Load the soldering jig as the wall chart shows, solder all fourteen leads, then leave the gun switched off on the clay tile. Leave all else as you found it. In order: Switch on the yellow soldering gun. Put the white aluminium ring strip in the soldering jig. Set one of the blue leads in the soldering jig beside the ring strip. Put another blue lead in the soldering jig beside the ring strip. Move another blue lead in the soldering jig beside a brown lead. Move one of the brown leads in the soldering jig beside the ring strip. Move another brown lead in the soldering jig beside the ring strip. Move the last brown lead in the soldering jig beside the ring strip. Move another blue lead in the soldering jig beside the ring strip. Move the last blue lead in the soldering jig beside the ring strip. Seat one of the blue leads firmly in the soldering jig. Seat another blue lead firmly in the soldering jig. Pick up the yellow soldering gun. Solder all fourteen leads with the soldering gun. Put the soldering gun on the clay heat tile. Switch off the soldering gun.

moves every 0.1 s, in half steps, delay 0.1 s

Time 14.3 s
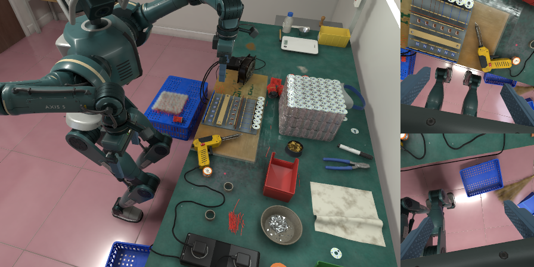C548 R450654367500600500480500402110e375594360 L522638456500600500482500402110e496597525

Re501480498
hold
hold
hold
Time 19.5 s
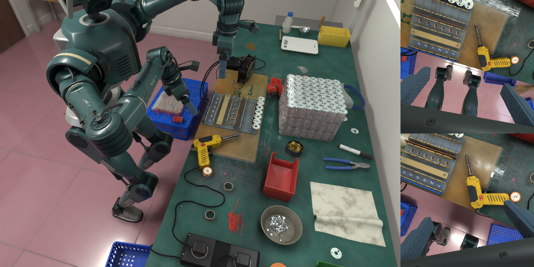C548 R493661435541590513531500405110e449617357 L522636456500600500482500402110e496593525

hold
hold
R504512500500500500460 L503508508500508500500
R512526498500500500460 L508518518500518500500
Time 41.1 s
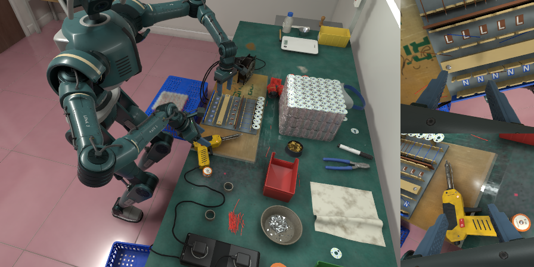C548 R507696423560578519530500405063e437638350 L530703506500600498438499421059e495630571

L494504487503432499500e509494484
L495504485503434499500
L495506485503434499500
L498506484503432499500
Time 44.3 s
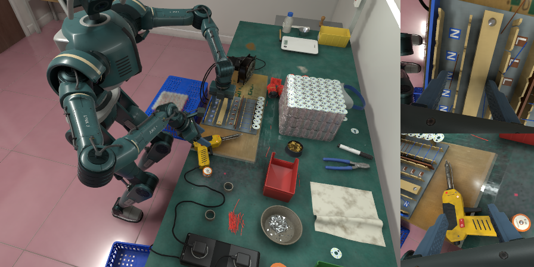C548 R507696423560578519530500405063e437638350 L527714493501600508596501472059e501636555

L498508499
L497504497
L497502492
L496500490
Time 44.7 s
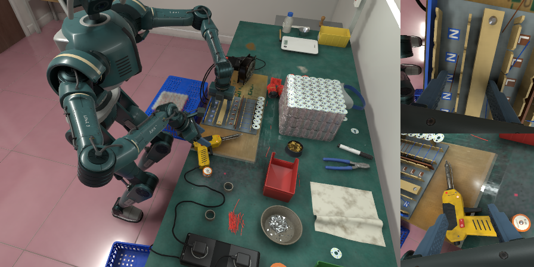C548 R507696423560578519530500405063e437638350 L526716493501600508595501469060e501637555

L495500485
L493500480
L492500477
L492500477
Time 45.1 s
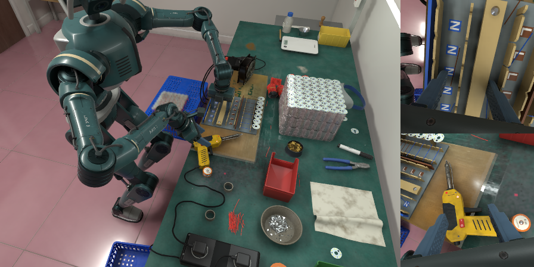C548 R507696423560578519530500405063e437638350 L526716490502600508595501469060e502637553

L493500475
L494500476
L493500480
L493500480
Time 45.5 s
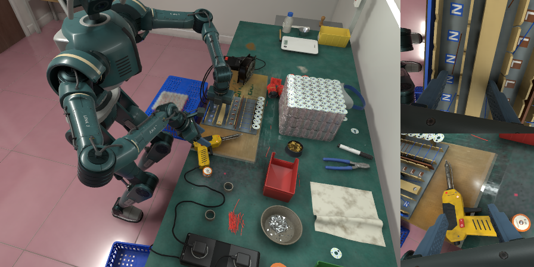C548 R507696423560578519530500405063e437638350 L524716486501600508595501469060e503638550

L493500480
L494500478
L494500478
L496500479
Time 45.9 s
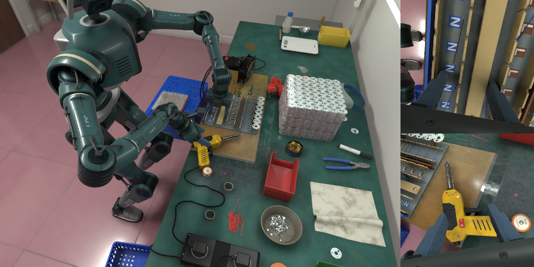C548 R507696423560578519530500405063e437638350 L523716481501600508595501469060e503639546

L495500481
L495500481
L495500481e502494484
L496500483
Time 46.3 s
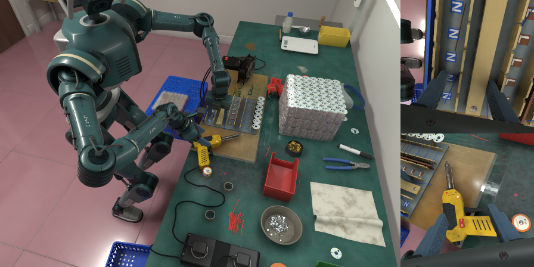C548 R507696423560578519530500405063e437638350 L522716477501600508595501469060e504639542

L496502488
L499502493
L499500493
hold
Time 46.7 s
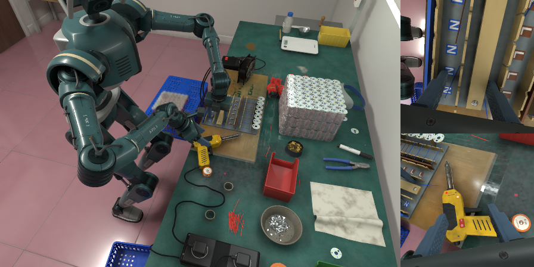C548 R507696423560578519530500405063e437638350 L521716475501600508595501469059e504639540

L500498500
L501492503
L503482499500496500500
L504472495500488500500
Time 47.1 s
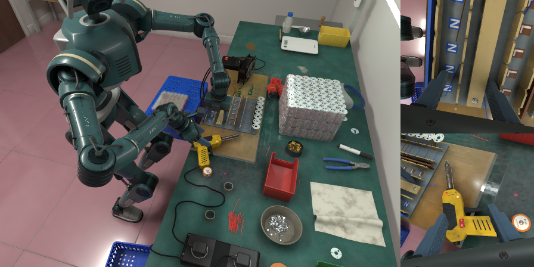C548 R507696423560578519530500405063e437638350 L521715474501600508595501469059e504638540

L501468487500486500500
L496470477
L494476472
L494486476
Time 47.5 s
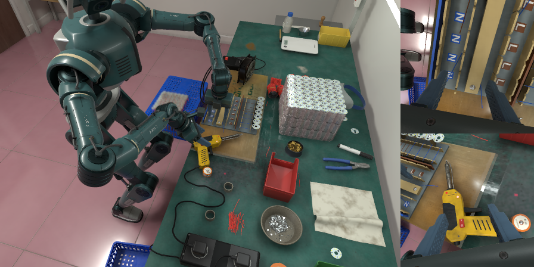C548 R507696423560578519530500405063e437638350 L521708471501600508597501475059e504636538

L495494485
L499498493
hold
hold
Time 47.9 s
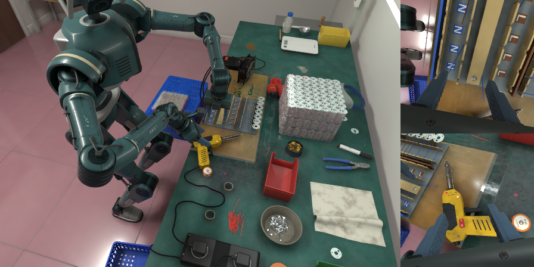C548 R507696423560578519530500405063e437638350 L520707468500600508597501475059e505635535

hold
hold
hold
hold
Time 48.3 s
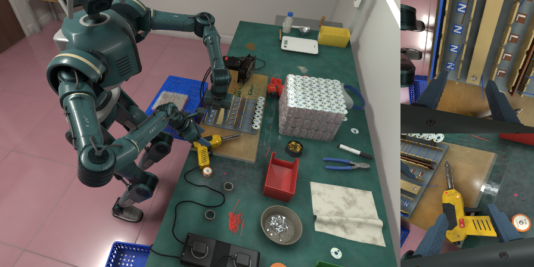C548 R507696423560578519530500405063e437638350 L520707468501600508597501475059e505635535

L501486498500500500483
L504474500
L527472507498500499500
L556480516
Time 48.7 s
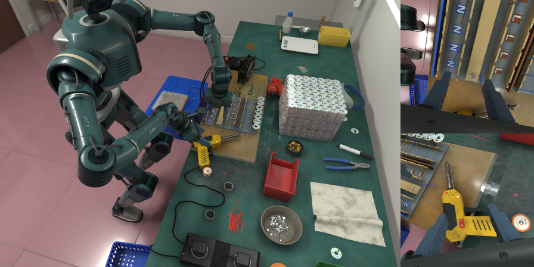C548 R507696423560578519530500405063e437638350 L521704468501600507597501475045e505634535

L585490525498500499500e499492508
L598498531496500500500e500494500
L603502533496500500500
L606502532494500498500
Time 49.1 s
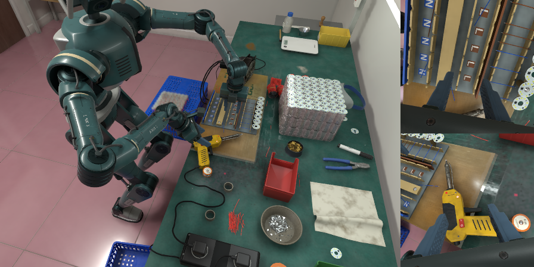C548 R507696423560578519530500405063e437638350 L539702474500600505597501475042e505633536

L606504532
L604502531496500499500
L591502526496500499500
L573502521497500497500
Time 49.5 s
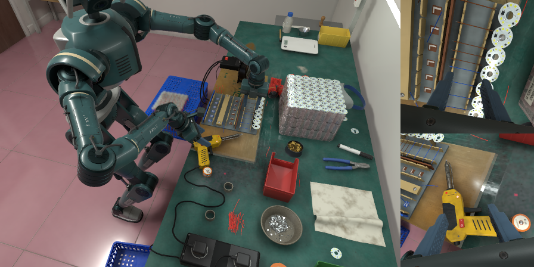C548 R507696423560578519530500405063e437638350 L560702480500600502597501475042e505635529

L550506514
L527510507
L511508500
L504502500
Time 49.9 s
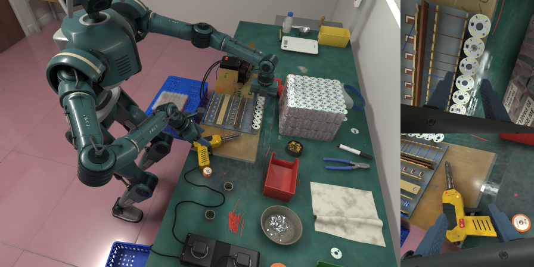C548 R507696423560578519530500405063e437638350 L569704483500600501597500475042e503638517

hold
hold
hold
hold
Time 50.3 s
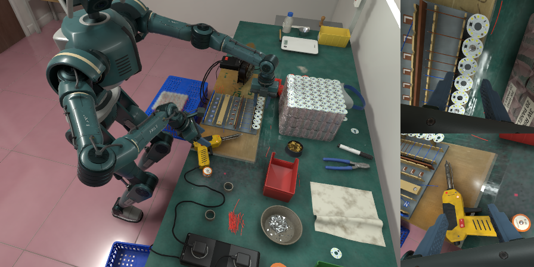C548 R507696423560578519530500405063e437638350 L569704483501600501597500475042e502638515

hold
hold
hold
hold
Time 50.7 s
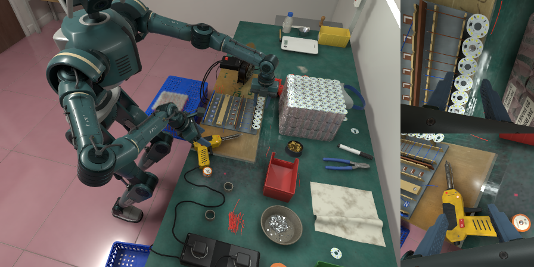C548 R507696423560578519530500405063e437638350 L569704483501600501597499475042e502638515

hold
hold
hold
hold
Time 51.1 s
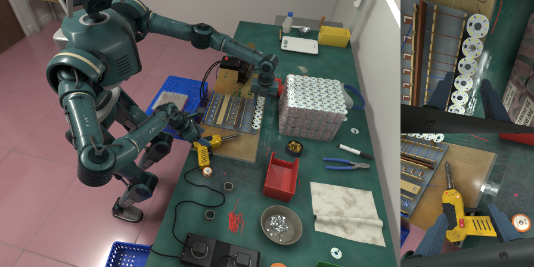C548 R507696423560578519530500405063e437638350 L569704483501600501597499475042e502638515

hold
hold
hold
hold
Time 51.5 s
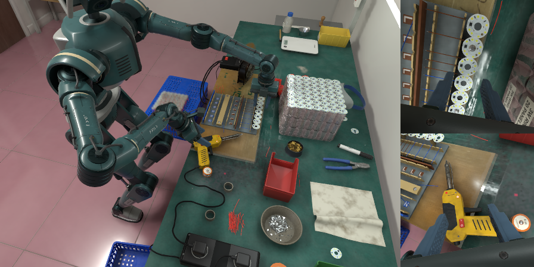C548 R507696423560578519530500405063e437638350 L569704483501600501597499475042e502638515

hold
hold
hold
hold
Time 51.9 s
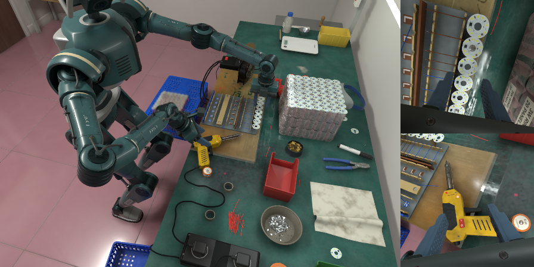C548 R507696423560578519530500405063e437638350 L569704483501600501597499475042e502638515

hold
hold
hold
L496518499499500502500
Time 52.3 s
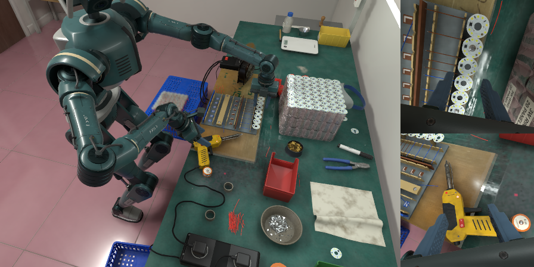C548 R507696423560578519530500405063e437638350 L569704483501600501597499475042e502638515

L495534496499500504500
L497534497
L499520497
hold
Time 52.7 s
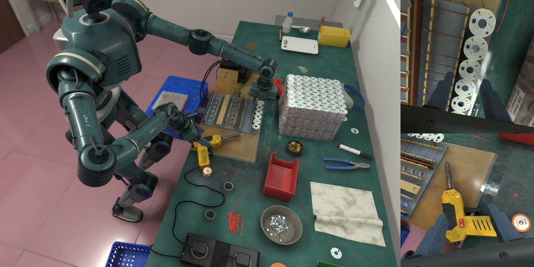C548 R507696423560578519530500405063e437638350 L569709482499600500597501475042e500641509

L500504500
hold
L500500500500500500460
L500500500500500500460
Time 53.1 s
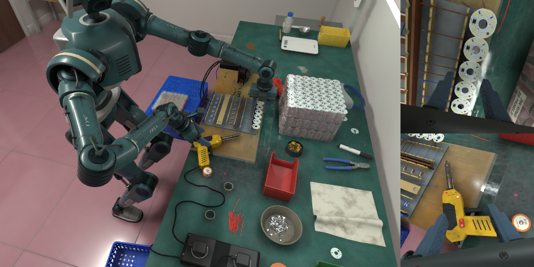C548 R507696423560578519530500405063e437638350 L569710483499600500597501475042e499642507

L500500500500500500463
hold
hold
hold
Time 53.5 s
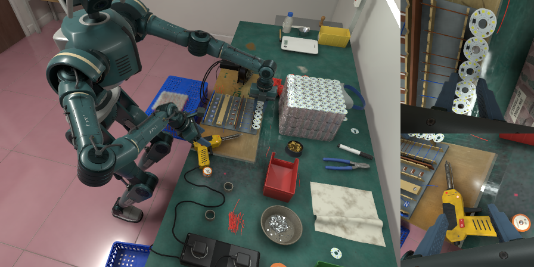C548 R507696423560578519530500405063e437638350 L569710483499600500597501475030e499642507

L502494501e504496510
L500482500e515488532
L493470501
L481466505
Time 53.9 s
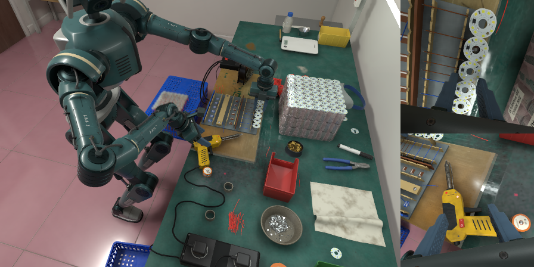C548 R507696423560578519530500405063e437638350 L569708483499600500597501475030e501641510

L468470511
L449482514
L435494517
L423502521
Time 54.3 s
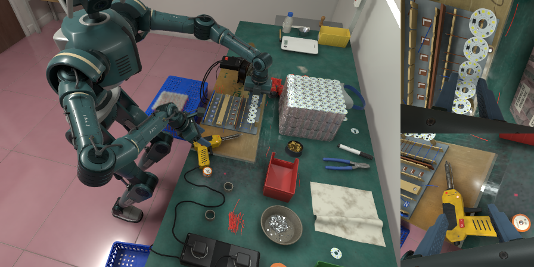C548 R507696423560578519530500405063e437638350 L561703485501600500597500475030e505636530

L416504522
L409504524e487490581
L406504525e483490573
L414510521e486494555
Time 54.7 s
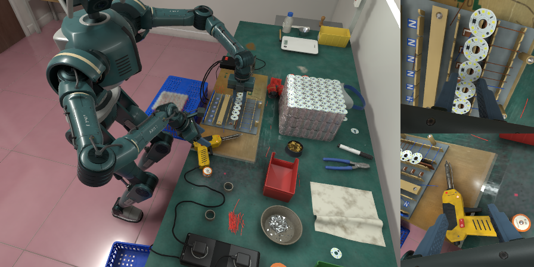C548 R507696423560578519530500405063e437638350 L543703490501600500597499475030e503634549

L435526517
L459536511
L478528506
L490518503
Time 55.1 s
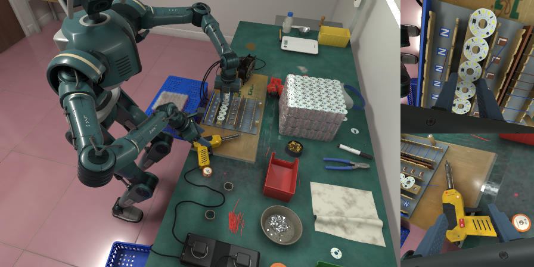C548 R507696423560578519530500405063e437638350 L531708493501600500597499475030e500635559

L496508499
hold
hold
L500500500
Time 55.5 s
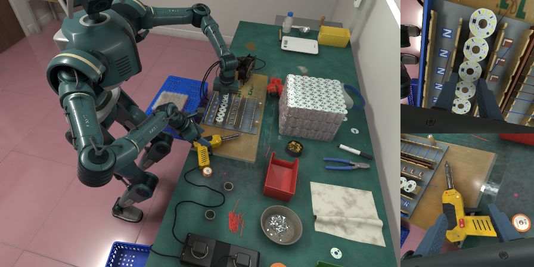C548 R507696423560578519530500405063e437638350 L531710493501600500597499475030e500636559

hold
L500502500
L501512498
L501518498
